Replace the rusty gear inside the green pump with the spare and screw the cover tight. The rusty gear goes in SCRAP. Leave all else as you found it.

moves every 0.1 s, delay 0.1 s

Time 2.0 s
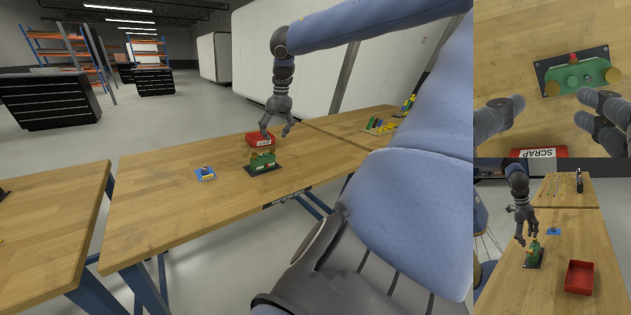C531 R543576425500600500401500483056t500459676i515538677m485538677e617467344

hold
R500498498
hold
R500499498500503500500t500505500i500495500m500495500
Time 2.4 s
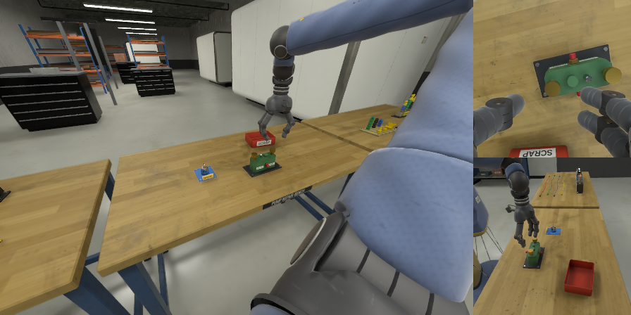C531 R543576425500600500401500483065t500455677i515543678m485543678e617467344

R500502498500520500500i500495500m500495500
R500506499500539500500t500505500i500495500m500495500
R500508499500547500500t500505500i500495500m500495500
R500508499500548500500t500504499i500498499m500498499e508518512
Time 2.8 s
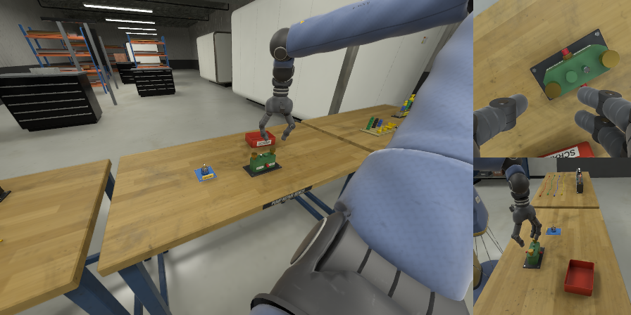C531 R543578425500600500405500530054t500461677i515537678m485537678e620473347

R499508499500549500500t500514497i500490498m500490498e507517511
R499508498500549500500t500504499i500497499m500497499
R499507498501546500500t500512497i500490498m500490498e503510506
R500507499501543500500t500495501i500502501m500502501e497498501
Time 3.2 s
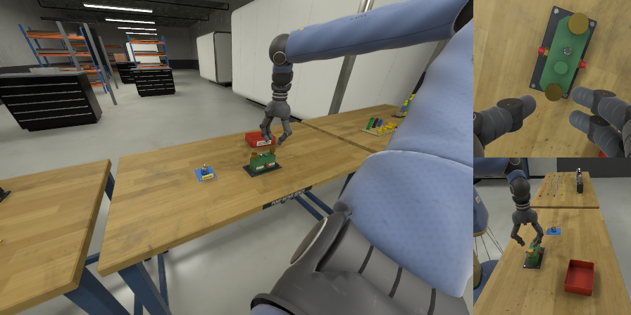C531 R543582425500600500447500585038t500471675i515531677m485531677e622478350

R500506499500544500500t500494502e500502503
R500507498500546501500e506513508
R500509499500537500500e504510506
R500510499500524500500e496497501
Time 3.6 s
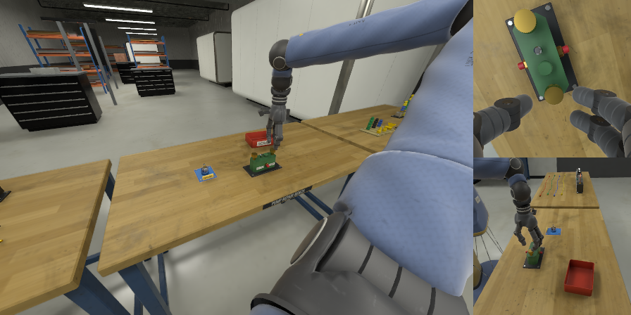C531 R543587425500600499507501600045t500465677i515533678m485533678e622479352

R500510498501512500500e495495500
R500508498e500501502
R500506498
R500502499
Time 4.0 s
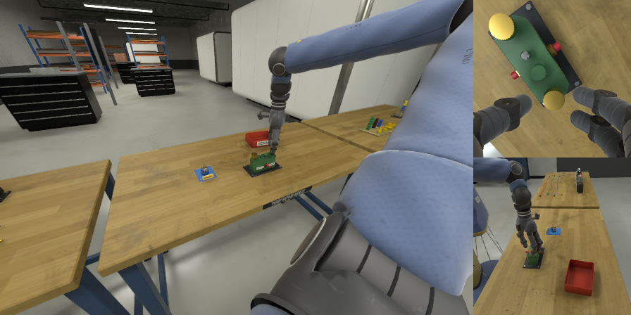C531 R543591425500600500518500598046t500465677i515533678m485533678e621478352

hold
hold
hold
hold
R499502498500502500500t500506500i500496501m500496501
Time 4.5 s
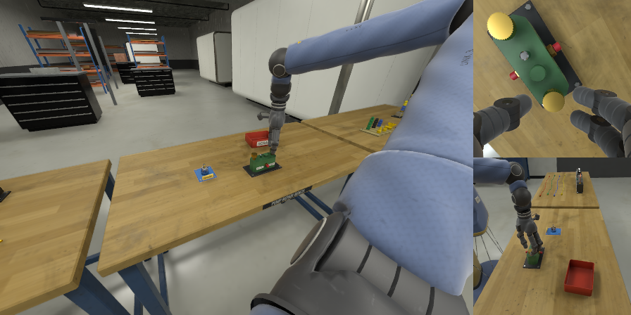C531 R543591425500600500517500598046t500465677i515533678m485533678e621478352

R498506498500504500500
R499506498t500506500i500495500m500495500
R500503498500501500500t500506500i500494500m500494500
R500500498t500505500i500494500m500494500
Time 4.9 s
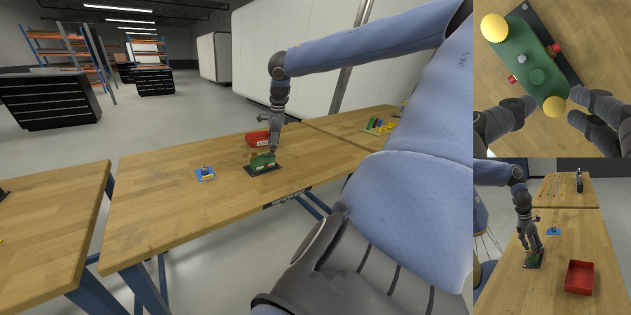C531 R543594425500600500521500598033t500472677i515528678m485528678e622480353

Rt500506500i500494500m500494500
Rt500505500i500494500m500494500
Rt500505500i500494500m500494500
Rt500505500i500494500m500494500
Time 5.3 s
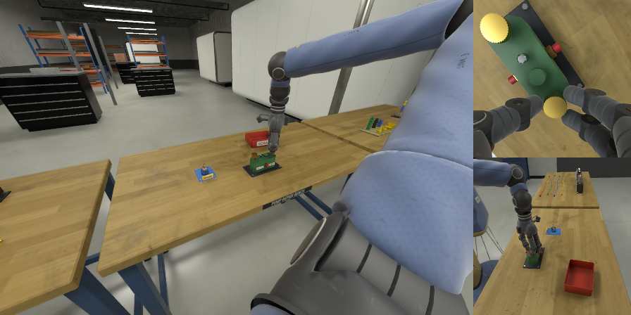C531 R543594425500600500521500598020t500479677i515521679m485521679e622480353

R500498499500499500500t500501499i500498499m500499499
R500498498500493500500t500511495i500491496m500492496
R500499498500485500500t500521490i500484493m500484493
R500498498500471500500t500528486i500478491m500478491
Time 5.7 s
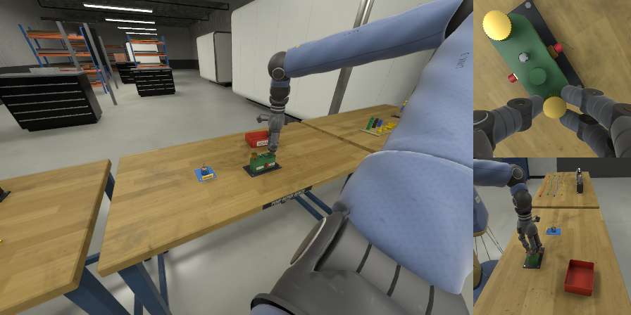C531 R543594425500600500510500599016t500481676i515519678m485519677e621480353

R501497499500458500500e493489496
R501497499500452500500
R500497499500452500500
R500497499500452500500
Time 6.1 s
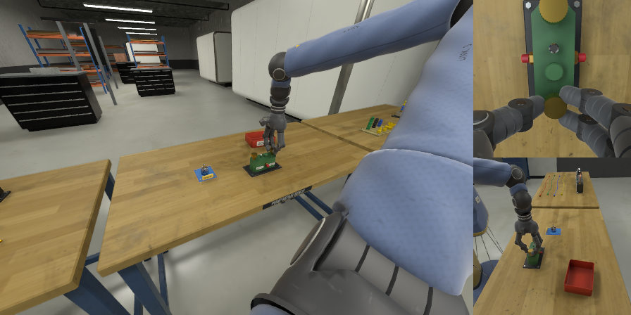C531 R543594425500600500447500585014t500481676i515518677m485518677e618474351

R500497500500451500500e489486496
R500497500500451500500
R499497499500451500500
R499497500500451500500
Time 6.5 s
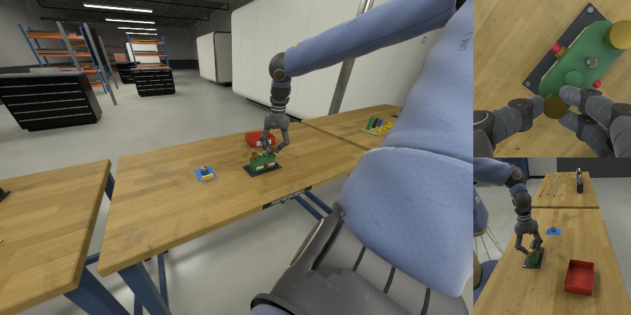C531 R543594425500600500404500528014t500481676i515517677m485518677e614468348

R499497500500451499500e486486497
R499497499500452500500
R498497499500452500500e486486497
R498497499500451500500
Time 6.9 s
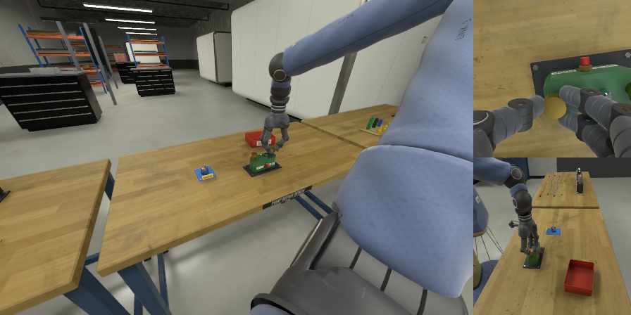C531 R543594426500600499410500457014t500481676i515517677m485518677e608461346

R498497499501451500500
R498497499500450500500
R498497499500449500500e482486498
R498496498500449500500
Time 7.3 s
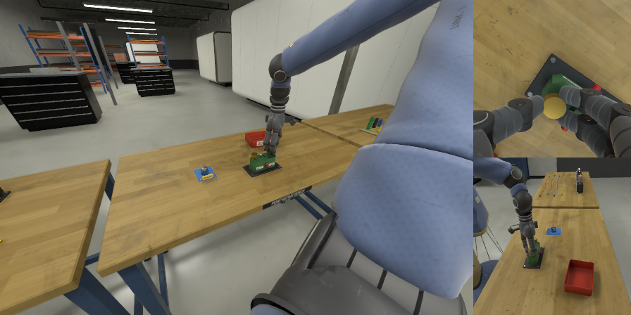C531 R543594426500600499463499407014t500481676i515517677m485518677e601455344

R498496498501449500500
R498497498501449500500
R498496497500449500500e480488498
R498496497500449499500e478487498
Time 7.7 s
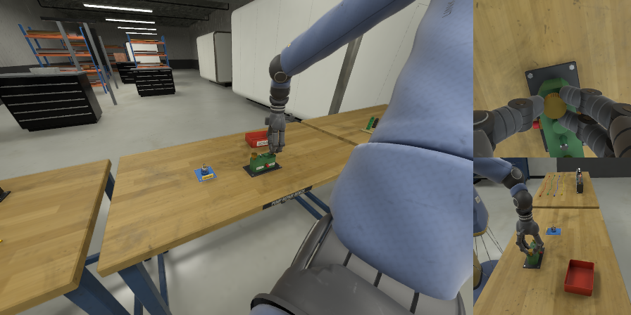C531 R543594426500600499537500407014t500481676i515517677m485518677e593449341

R498497497500449500500e479489498
R498496497500450500500
R499496497500451500500
R499497497500451500500e490495500
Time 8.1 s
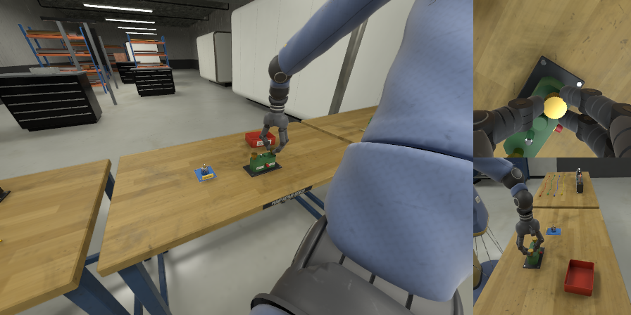C531 R542594426500600499590499457014t500481676i515518678m485518677e584443339

R499496497500451500500e498500501
R500496497500451500500e502502502
R500496497500451500500e503502502
R500495497500451500500e503502502
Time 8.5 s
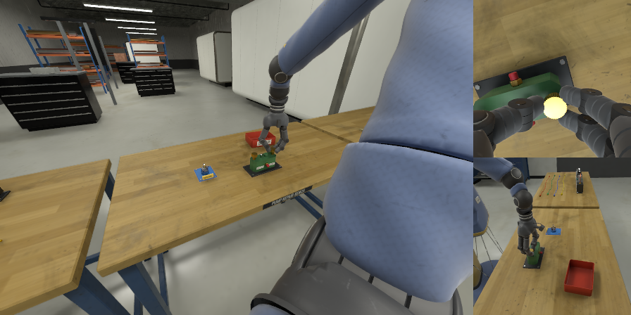C531 R542594425500600500596500529014t500481676i515518678m485518677e583443339

R500495498500452500500e503502502
R500494498500452500500e502502502
R500494498500457500500e502502502
R500494499500475500500e501502503
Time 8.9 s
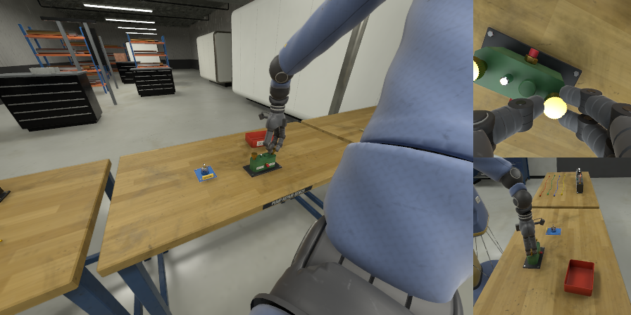C531 R542594425500600500555500583014t500481676i515518678m485518678e584443338

R500494499
hold
hold
R500498498500500500500
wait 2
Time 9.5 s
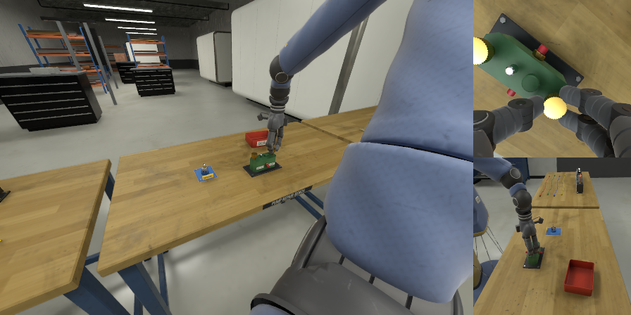C531 R543594425500600500549500587014t500481676i515518678m485518678e584443338

hold
R500496499500501500500t500520491i500485494m500484494e506505504
R500494499500503500500t500507497i500495498m500495498e513509505
R500494499500508500500t500499500i500501500m500501500e522514507
R500495499500515500500t500498500i500502500m500502500e530520510
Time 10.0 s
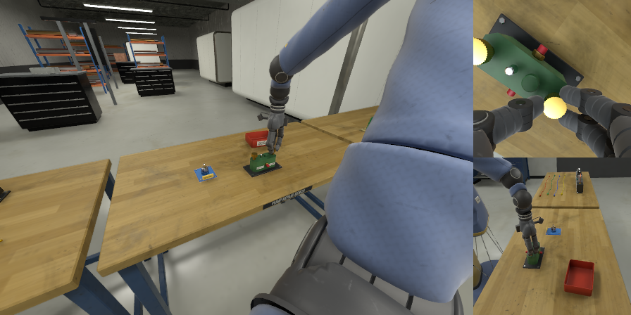C531 R543593425500600500552500585016t500480676i515518678m485519678e590446339

R500495499500527500500t500498500i500503500m500503500e532523511
R500497498500536500500t500497500i500504500m500504500e524521511
R499499499500542500500t500495500i500506500m500505500
R499500499500546500500t500495500
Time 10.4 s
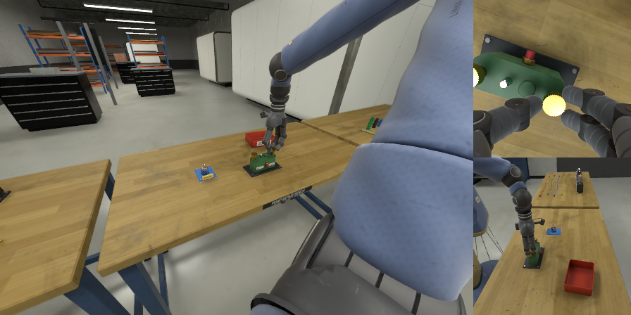C531 R542592425500600500583500556024t500476676i515522678m485523678e600454343

R499499500500549500500t500497500
R500499499500550500500
R500499499501550500500
R500499499501550500500
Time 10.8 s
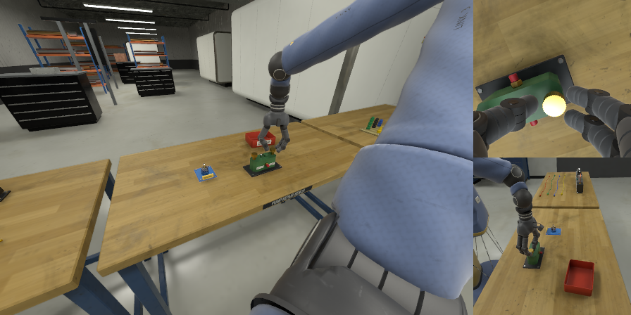C531 R542593426500600500599500486031t500472676i515526678m485526678e607460345

R501498499500550500500
R501498499500551500500e510515509
R500499500500551500500
R500499499500550500500
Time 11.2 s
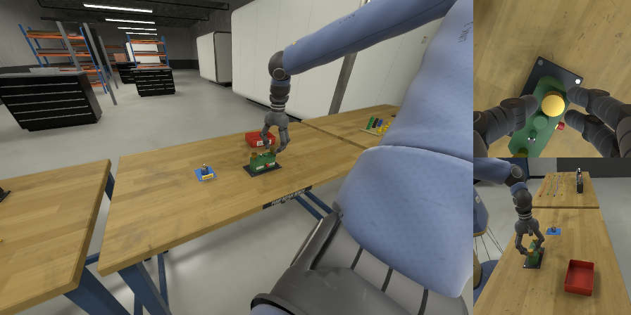C531 R542593426500600500562500422031t500472676i515526678m485526678e613467348

R501499499500550500500
R501498498500549500500
R501498498500547500500e506510505
R501499498500546500500e501504503
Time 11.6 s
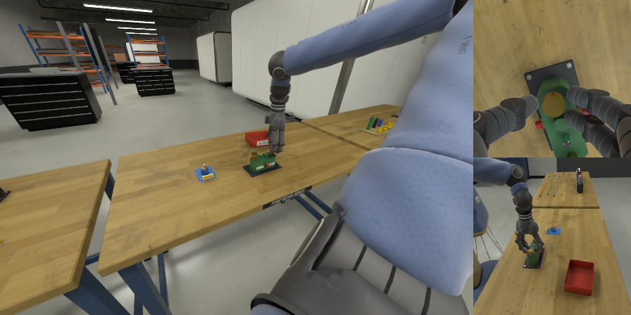C531 R543593426500600500493500400031t500472676i515526678m485526678e617473350

R500499498500546500500
R500499498500547500500
R501499498501548500500
R501499498500548500500
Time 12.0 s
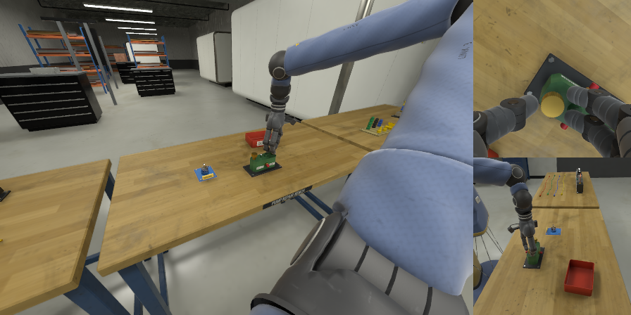C531 R543593426500600500431500428031t500472676i515526678m485526678e620477352

R500498497500548500500e507513507
R500498497500548500500
R500498497500548500500
R500499498500548500500
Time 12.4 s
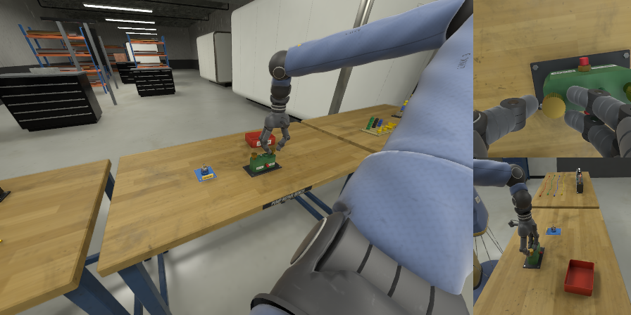C531 R543593425500600500400500491031t500472676i515526678m485526678e623483354

R500499498500548500500
R499499498500547500500e504511505
R499499498500546500500e496494498
R499498498500545500500e495491497
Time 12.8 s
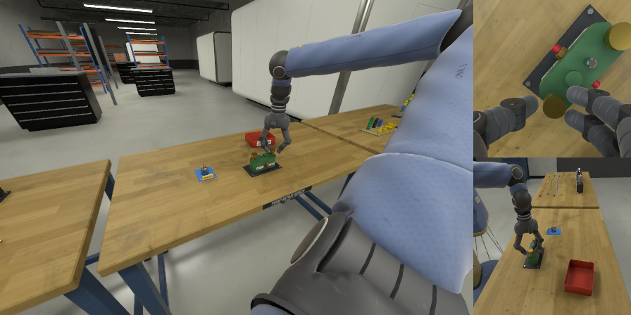C531 R543593425500600500419500558031t500472676i515526678m485526678e624485354

R499497497501546500500
R500499498501547500500
R500499499500547500500
R499499499500545501500e502507504
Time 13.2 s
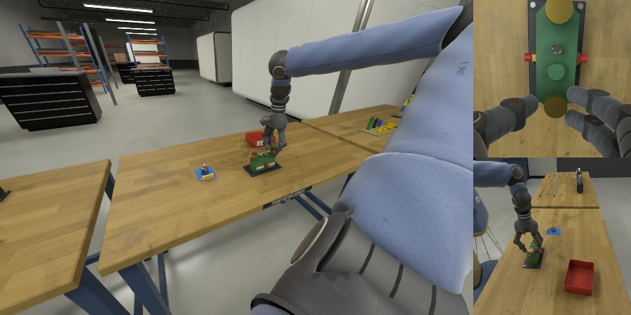C531 R543593425500600500475500597031t500472676i515526678m485526678e625487356

R498498498500538500500e499499501
R499498498500521500500
R500498498
hold
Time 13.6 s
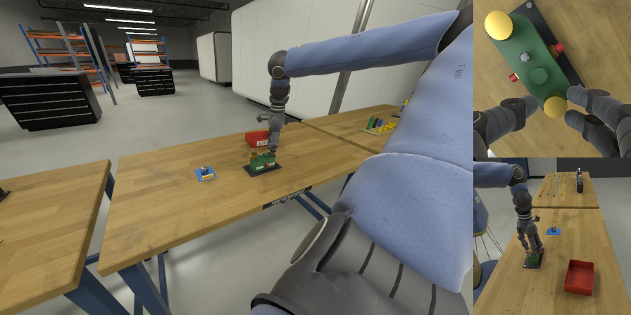C531 R543593425500600499519501598031t500472676i515526678m485526678e625487356

hold
R499499499501499500500t500505500i500495500m500495500e497495499
R499498499501498500500e495490497
Ri500495500m500495500e496493498
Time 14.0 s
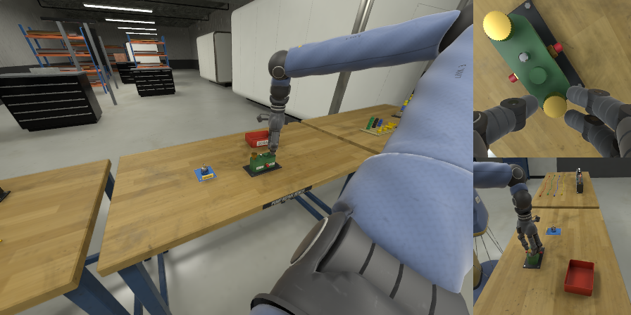C531 R542594425500600500518500598027t500475676i515524678m485524678e624484355

Rt500504500i500495500m500495500
Rt500504500i500495500m500499500
R500499499500499500500t500504500i500500499
R500499498500493500500t500502499i500498499m500497499e495492498
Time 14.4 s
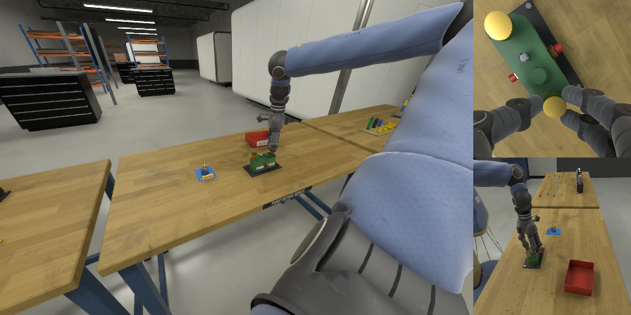C531 R543593425500600500517500599019t500479677i515520678m485521678e623483354

R500499498500485500500t500508496i500492497m500491497
R501498498500471500500t500514494i500487496m500487496e494489496
R501499499500458500500t500516493i500486495m500486495
R501498499500452500500t500515494
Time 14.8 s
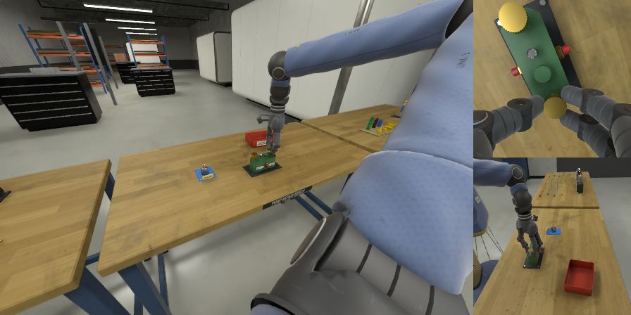C531 R543593425500600500485500599016t500480676i515519677m485519678e620477352

R501498499500451500500i500488496
R501498499500452500500e491487496
R500498499500455500500e493491498
R500498499500456499500e497499501
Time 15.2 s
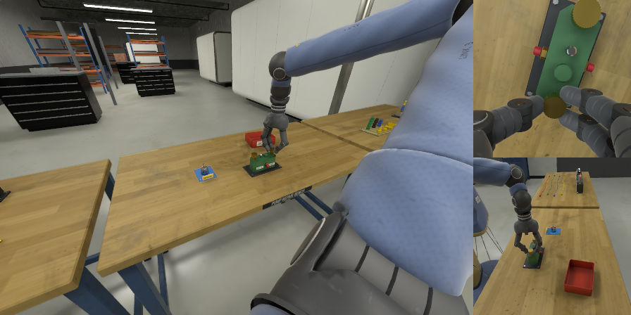C531 R543594425500600500423500564016t500480676i515518677m485519678e617472350

R500498499500455500500
R500498499500453500500
R499498499500452500500e489487498
R499498499500451499500
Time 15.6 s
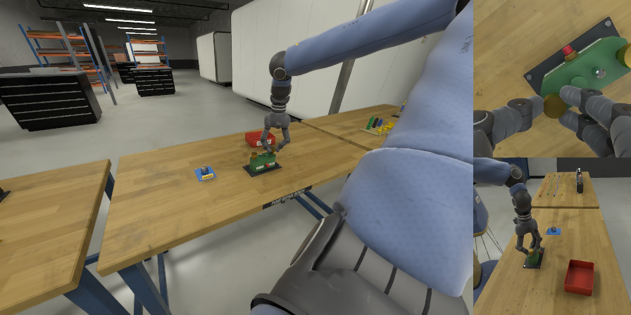C531 R543593426500600500400500501015t500480676i515518677m485519678e614468348

R499498499500451499500
R499498499500451500500
R499498499500451500500e488488497
R499498499500451500500
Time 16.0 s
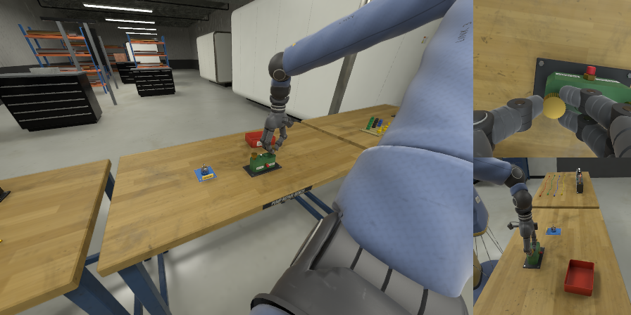C531 R543593426500600500425500434015t500480676i515517677m485518677e609462346

R498498499500450500500
R498498499500449500500e484487497
R498497499501449500500
R498497498501449500500
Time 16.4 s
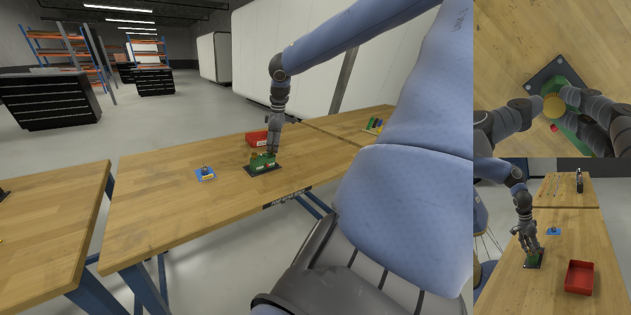C531 R543593426500600500490500401015t500480676i515518677m485518677e602456344

R498498498500449500500
R498498498500449499500e481487498
R498497498500449499500
R498497497500449500500
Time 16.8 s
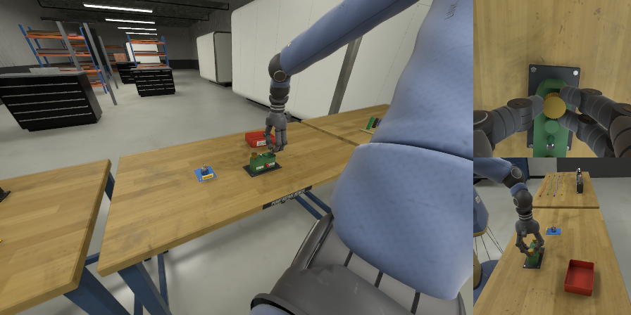C531 R542593426501600500561500421016t500480676i515518678m485518677e593449342

R499498497500449500500
R499497497500449500500e480489497
R499497497500450500500
R499497497500451500500
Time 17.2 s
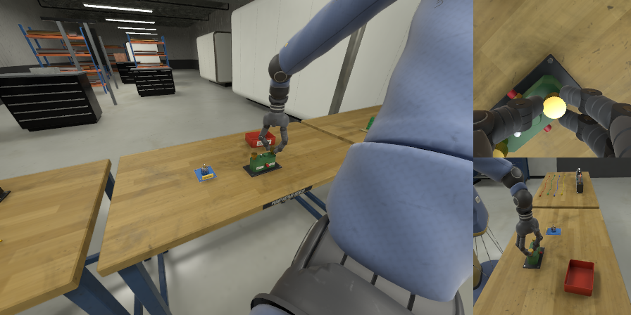C531 R542593426500600500599499485015t500480676i515518678m485519678e585444339

R500497497500451500500e494498501
R500496497500451500500e502502503
R501496497500452500500e504503503
R501495498500452500500e503503503
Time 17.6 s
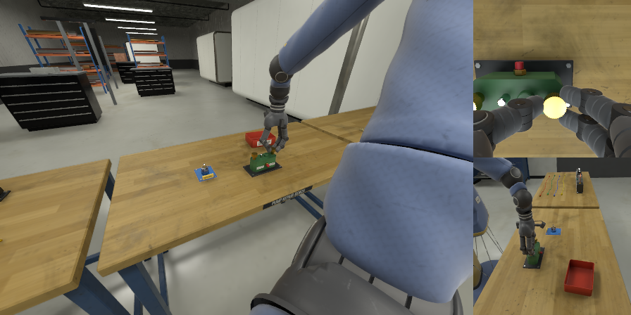C531 R542593425500600500584500555016t500480676i515518678m485519678e584442338

R500495498500455500500e502503503
R500495498500471500500e501502503
Re501502504
hold
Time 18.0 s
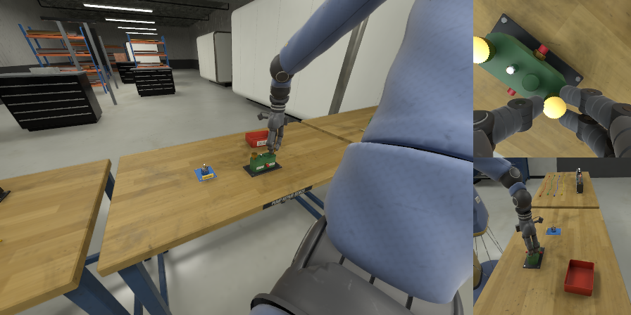C531 R543593425500600500545500589016t500480676i515518678m485519678e584443338

hold
R500498498500500500500
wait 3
R500498499
hold
hold
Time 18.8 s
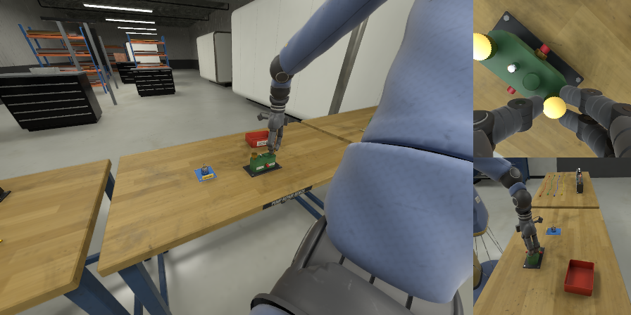C531 R543593425500600500545500589016t500480676i515518678m485519678e585443338

hold
Ri500489496m500488496
R500497498500501500500t500507497i500495498m500494498e506505504
R500495498501503500500t500499500i500501500m500501500e512508505
R500495499501508500500t500498500i500501500m500501500e520513507
R500496498500515500500t500498500i500503500m500503500e529521511
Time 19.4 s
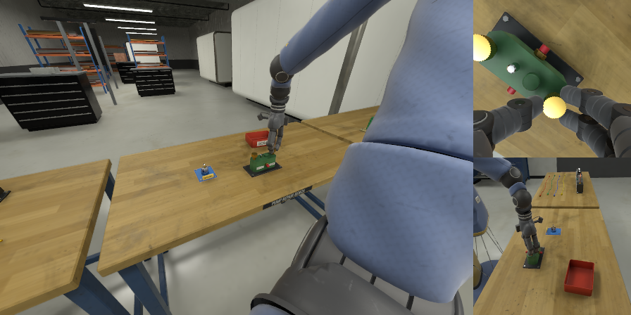C531 R543593425500600500548500588019t500478676i515519678m485520678e590445339

R500497498500527500500t500497500i500504500m500503500e532526513
R499498499500536500500t500495500i500506500m500505500
R499499499500542500500t500496500
R499499499500546500500
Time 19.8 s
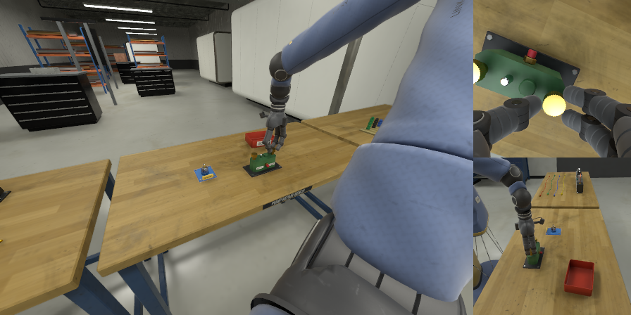C531 R542592425500600500580500559027t500474676i515524678m485524678e600453342

R499499499500549500500
R500499499500551501500t500499500
R500499500500551501500
R500499500500550500500
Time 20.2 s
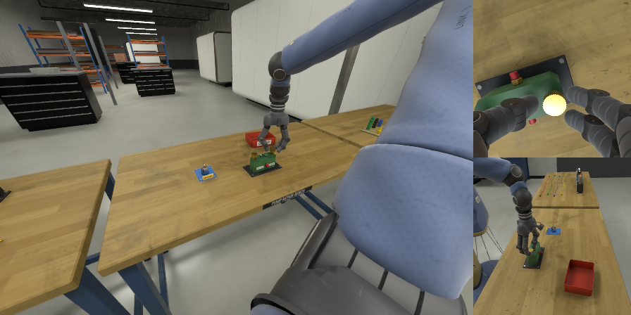C531 R542593426499600500599501490031t500473676i515526678m485526678e608461345

R500499500500549500500
R500499499500549500500
R501498499500549500500
R501498499500548500500
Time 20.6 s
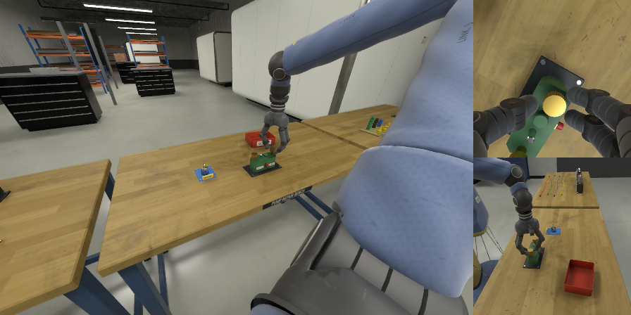C531 R542593426499600500567500426031t500472676i515526678m485526678e613467348

R501499498500548500500e508514508
R501499498500548500500
R500498498500547500500e504509506
R500499499500546500500e502505504
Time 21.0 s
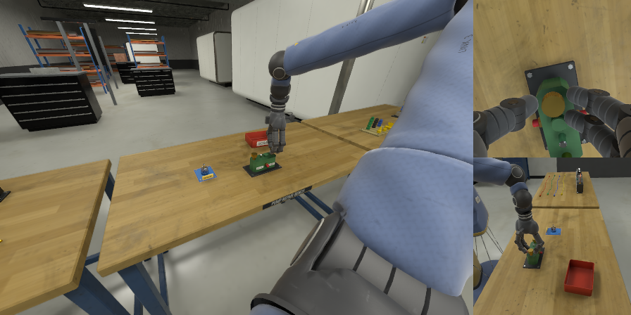C531 R543593426499600500501500400031t500472676i515526678m485526678e617472350

R501499498500546500500
R501499498500547500500
R501498498500548500500
R501499498500548500500
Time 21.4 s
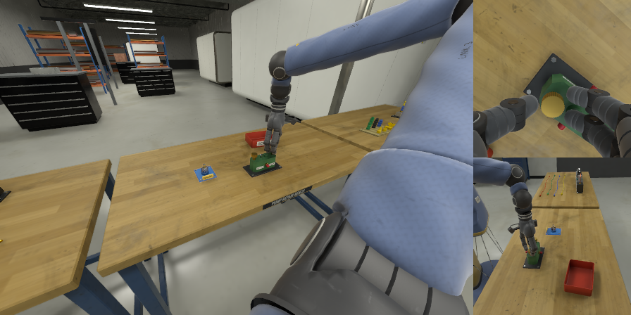C531 R543593426500600500436500423031t500472676i515526678m485526678e620477352

R500498498501548500500
R500499497500549500500e506513506
R500499497500549500500
R499499498500549500500
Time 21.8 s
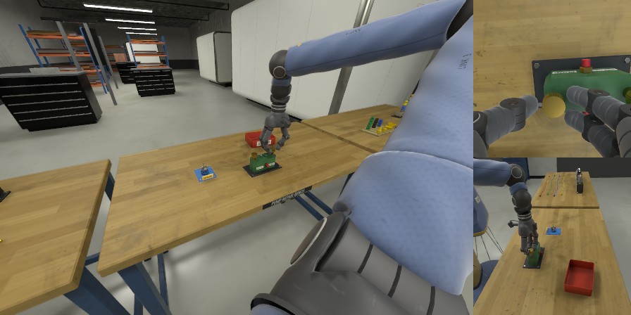C531 R543593426500600500401500485031t500472676i515526678m485526678e623482353

R500499498500548500500
R500498498500548500500e505511505
R499498497500547500500e497495499
R499498497501545500500e496493498
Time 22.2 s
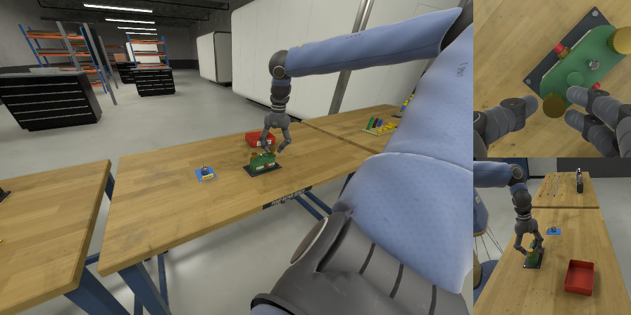C531 R543593425500600500416500554031t500472676i515526678m485526678e624484354

R499498497501546500500
R500499498500547501500
R500500499500547501500e505513506
R499499499500546501500e500502502
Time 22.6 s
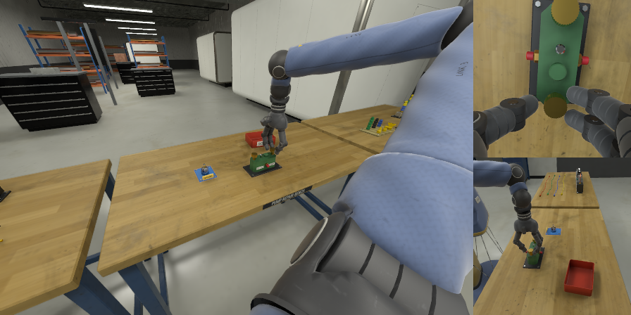C531 R543593425500600500469500595031t500472676i515526678m485526678e625487356

R498498498500542500500
R499497498501527500500
hold
R500498499500501500500
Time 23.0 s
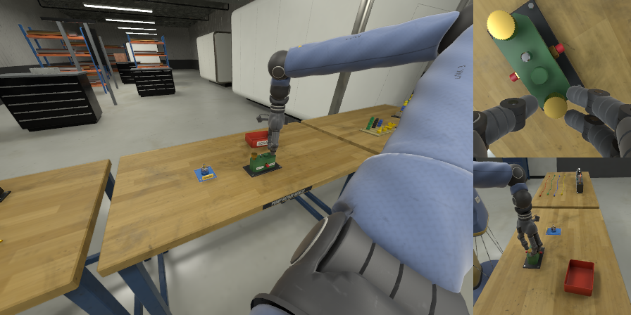C531 R543593425500600500519500598031t500472676i515526678m485526678e626488356

R500499498
Rt500503500i500496500m500495500
R500498499500499500500t500504500i500495500m500494500e497494498
R500498499500498500500i500495500e494489497
